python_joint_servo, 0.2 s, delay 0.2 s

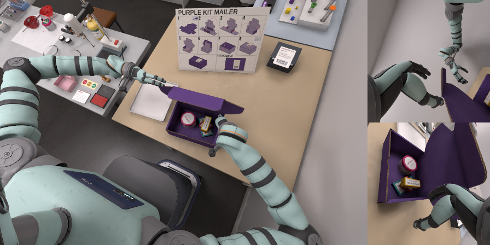R joints 36 62 -38 127 75 -87 38, 426 -213 964, 9 -26 -96, 70 70 -12, 62, tips 13 2 104, 18 77 105, 4 77 106. L joints 76 65 -92 98 15 55 18, 464 76 1077, 21 -81 -54, 20 58 -79, 61, tips 12 -3 104, 18 -76 106, 3 -76 105. Torso joints 307. Base. Camera 223 -221 1623, 24 25 -94, 43 -89 -13
right.servo_j([0.631, 1.082, -0.668, 2.211, 1.305, -1.510, 0.655])
right.gripper.move(0.062)
right.move_thumb(0.013, 0.002, 0.104)
right.move_index(0.018, 0.077, 0.105)
right.move_middle(0.004, 0.077, 0.106)
left.servo_j([1.326, 1.139, -1.612, 1.708, 0.260, 0.964, 0.310])
left.gripper.move(0.061)
left.move_thumb(0.012, -0.003, 0.104)
left.move_index(0.018, -0.076, 0.106)
left.move_middle(0.003, -0.076, 0.105)
torso.move(0.307)
base.move(0.000, 0.000, 0.000)

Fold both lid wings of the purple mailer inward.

right.servo_j([0.820, 1.141, -0.601, 1.837, 2.019, -1.591, -0.265])
right.move_index(0.017, 0.078, 0.105)
left.servo_j([1.651, 1.088, -1.864, 1.601, -0.064, 1.004, 0.630])
left.move_middle(0.003, -0.077, 0.105)
